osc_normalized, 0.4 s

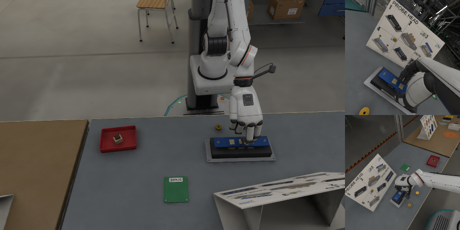R 611 14 98, 0 0 -100, 100 0 0, 39, tips 22 36 177, 34 96 178, 8 96 177, -14 58 83, -32 58 75. Base. Camera 1148 -279 840, -66 2 -75, 7 100 -4

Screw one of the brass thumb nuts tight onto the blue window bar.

[-0.447, 0.269, -0.053, -0.004, -0.006, 0.382, 0.44, 0.000, 0.000, 0.000, 0.000, 0.000, 0.000, 0.006, 0.006, 0.001, -0.005, 0.002, 0.008, 0.010, -0.004, 0.021, 0.000, 0.000, 0.000]
